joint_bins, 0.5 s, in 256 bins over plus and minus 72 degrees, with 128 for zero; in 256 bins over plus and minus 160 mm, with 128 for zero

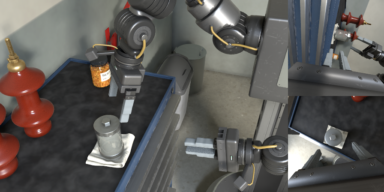R joints -9 135 13 124 -65 20 11, 408 -491 159, 17 -20 -96, -77 -64 0, 100. L joints 72 -2 -94 99 -5 -15 -16, 401 -298 61, 3 -98 -17, 1 -17 99, 20. Torso joints 706. Camera 934 -201 656, -72 -30 -62, -35 93 -4

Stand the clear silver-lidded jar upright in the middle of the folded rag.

141 132 132 138 124 139 135 231 128 128 128 127 128 128 128 46 128
